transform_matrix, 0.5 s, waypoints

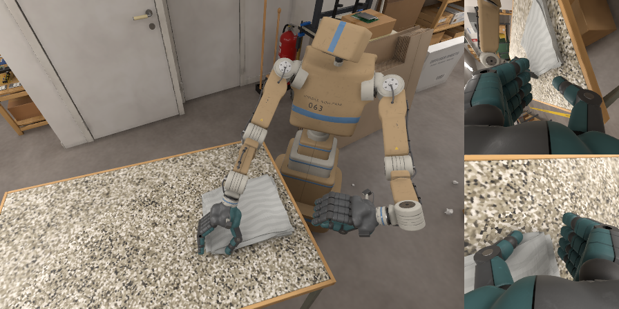R 873 -280 45, 63 -11 -77, 22 -92 31, 81, tips 0 -55 181, 43 52 184, 14 52 184, -14 52 184, -43 52 184. L 689 77 157, 3 -86 -52, 0 52 -86, 46, tips 0 37 180, 43 -34 183, 14 -34 183, -14 -34 183, -43 -34 183. Camera 1260 -39 1049, -63 -25 -74, -35 94 -3
right matrix: 0.747 0.221 0.627 0.873 0.364 -0.925 -0.108 -0.280 0.556 0.309 -0.771 0.045; gripper: 0.081; thumb: 0.000 -0.055 0.181; index: 0.043 0.052 0.184; middle: 0.014 0.052 0.184; ring: -0.014 0.052 0.184; little: -0.043 0.052 0.184
left matrix: -0.999 0.003 0.033 0.689 -0.026 0.517 -0.856 0.077 -0.019 -0.856 -0.517 0.157; gripper: 0.046; thumb: 0.000 0.037 0.180; index: 0.043 -0.034 0.183; middle: 0.014 -0.034 0.183; ring: -0.014 -0.034 0.183; little: -0.043 -0.034 0.183

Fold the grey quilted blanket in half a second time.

right matrix: 0.747 0.221 0.627 0.873 0.365 -0.925 -0.108 -0.282 0.556 0.310 -0.771 0.044; gripper: 0.082; thumb: 0.000 -0.056 0.180; index: 0.043 0.053 0.184; middle: 0.014 0.053 0.184; ring: -0.014 0.053 0.184; little: -0.043 0.053 0.184
left matrix: -0.999 0.002 0.033 0.689 -0.027 0.518 -0.855 0.077 -0.019 -0.856 -0.517 0.157; index: 0.043 -0.035 0.183; middle: 0.014 -0.035 0.183; ring: -0.014 -0.035 0.183; little: -0.043 -0.035 0.183
